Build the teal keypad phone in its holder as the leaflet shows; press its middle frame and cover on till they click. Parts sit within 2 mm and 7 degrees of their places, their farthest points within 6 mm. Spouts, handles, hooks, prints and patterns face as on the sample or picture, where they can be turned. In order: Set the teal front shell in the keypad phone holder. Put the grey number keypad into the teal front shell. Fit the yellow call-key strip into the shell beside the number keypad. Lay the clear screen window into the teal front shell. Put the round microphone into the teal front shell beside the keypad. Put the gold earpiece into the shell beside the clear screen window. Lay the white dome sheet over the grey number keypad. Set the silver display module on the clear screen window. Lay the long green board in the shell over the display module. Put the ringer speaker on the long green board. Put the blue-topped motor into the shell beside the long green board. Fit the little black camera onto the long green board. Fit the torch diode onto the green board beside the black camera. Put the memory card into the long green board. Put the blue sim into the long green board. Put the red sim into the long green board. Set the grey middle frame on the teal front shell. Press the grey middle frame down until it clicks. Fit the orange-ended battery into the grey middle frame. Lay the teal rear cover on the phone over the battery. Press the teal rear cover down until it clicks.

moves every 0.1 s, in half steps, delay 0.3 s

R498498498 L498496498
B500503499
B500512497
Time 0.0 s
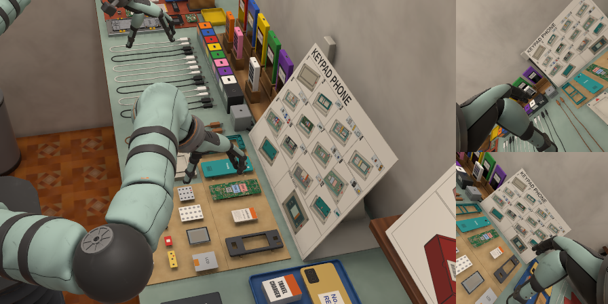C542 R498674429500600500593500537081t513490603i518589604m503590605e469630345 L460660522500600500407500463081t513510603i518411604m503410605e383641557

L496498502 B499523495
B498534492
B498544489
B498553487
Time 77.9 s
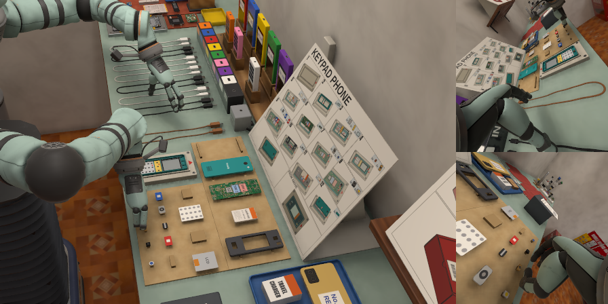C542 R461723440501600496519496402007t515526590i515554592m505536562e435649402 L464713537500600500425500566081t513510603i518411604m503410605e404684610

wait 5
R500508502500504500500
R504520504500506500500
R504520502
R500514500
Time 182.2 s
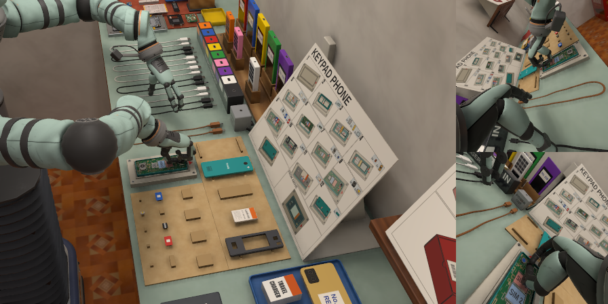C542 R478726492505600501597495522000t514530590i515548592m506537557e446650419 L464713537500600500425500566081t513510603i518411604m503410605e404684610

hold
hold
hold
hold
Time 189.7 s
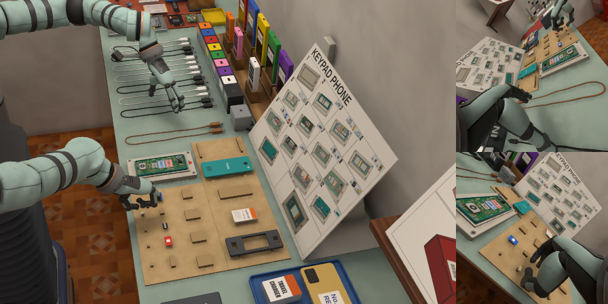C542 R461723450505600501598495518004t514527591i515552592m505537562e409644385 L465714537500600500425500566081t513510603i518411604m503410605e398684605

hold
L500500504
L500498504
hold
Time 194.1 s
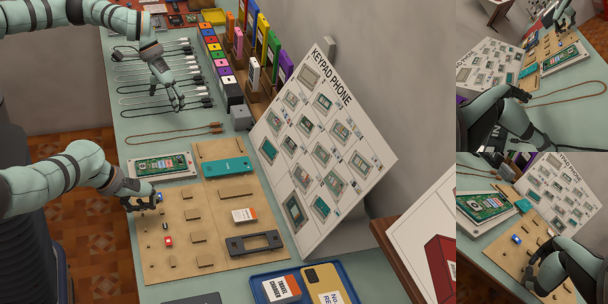C542 R460725452505600501599495516000t514529590i516546592m505537558e412646386 L465714537500600500425500566081t513510603i518411604m503410605e398684605

R544496587500498498500
R544496587
R544498585e556496585
R541504579e548500584
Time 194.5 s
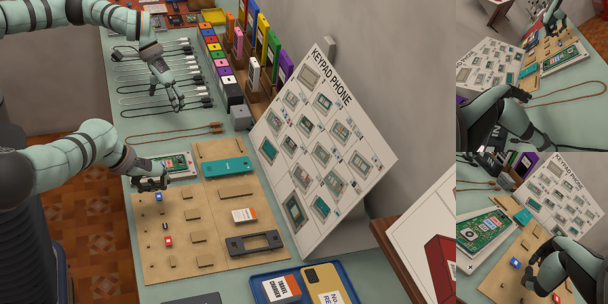C542 R468720466505600501599495516000t514529590i516546592m505537558e425643400 L465714537500600500425500566081t513510603i518411604m503410605e398684605

R532512563
R522518544500498500500
R510512521
hold
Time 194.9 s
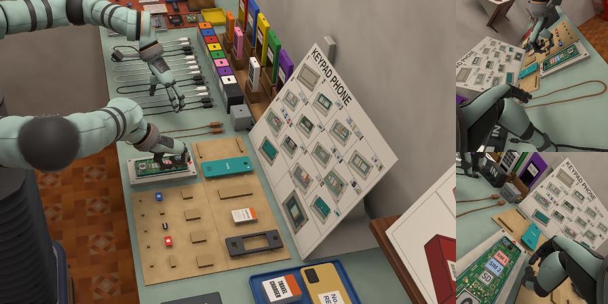C542 R477722484505600501598495517000t514529590i516546592m505537558e435643417 L465714537500600500425500566081t513510603i518411604m503410605e398684605

R498496498502500498500
hold
hold
hold
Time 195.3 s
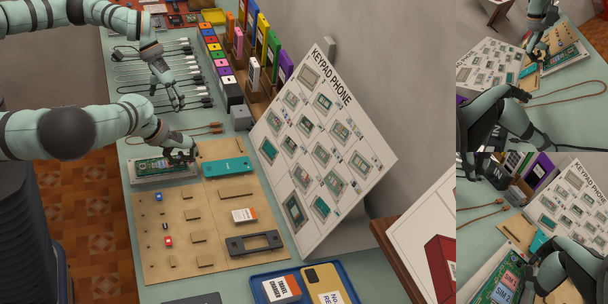C542 R480724488505600501598495517000t514529590i516546592m505537558e437644420 L465714537500600500425500566081t513510603i518411604m503410605e398684605

hold
R498498498
R500498498
hold
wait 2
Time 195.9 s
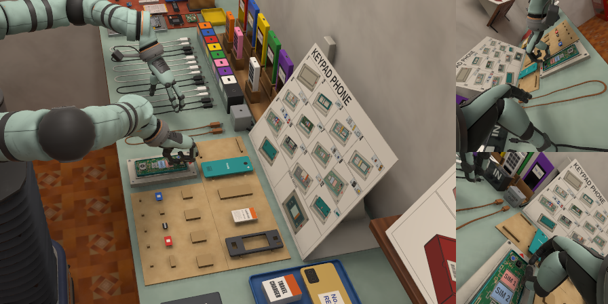C542 R480724488505600501598495517000t514529590i516546592m505537558e437644420 L465714537500600500425500566081t513510603i518411604m503410605e398684605

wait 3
R496498500500498500500
R496500502
R496502502500498500500
R498504500
R498504500
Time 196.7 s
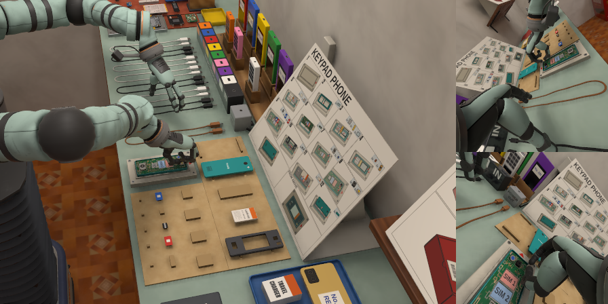C542 R480724488505600501598495518000t514529590i516546592m505537558e437645420 L465714537500600500425500566081t513510603i518411604m503410605e398684605

hold
R498498500
hold
hold
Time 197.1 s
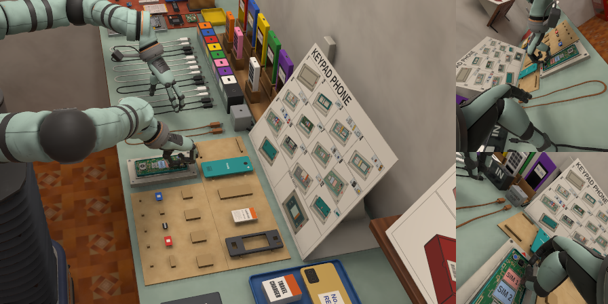C542 R480726488505600501598495519000t514529590i515546592m505537558e437645420 L465714537500600500425500566081t513510603i518411604m503410605e398684605

hold
hold
hold
hold
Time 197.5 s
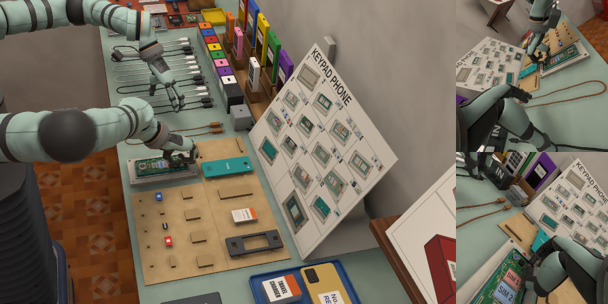C542 R480726488505600501598495519000t514529590i515546592m505537558e437645420 L465714537500600500425500566081t513510603i518411604m503410605e398684605

Rt501502499i500499500
Rt500499500i500499500
Ri500501500
Rt500498500i500502499
